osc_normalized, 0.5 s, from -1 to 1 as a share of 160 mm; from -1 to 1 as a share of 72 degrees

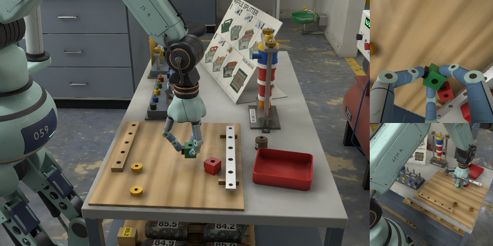R 513 13 60, -1 0 -100, 93 37 -1, 31, tips 0 -22 145, 21 12 146, -21 11 146. Base. Camera 861 -841 634, -34 81 -48, 93 37 -3

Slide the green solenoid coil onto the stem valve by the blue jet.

[-0.329, 0.517, 0.334, -0.001, 0.002, -0.014, 0.77, 0.000, 0.000, 0.000, 0.000, 0.000, 0.000, 0.000, 0.000, 0.000, 0.000, 0.000, 0.000]
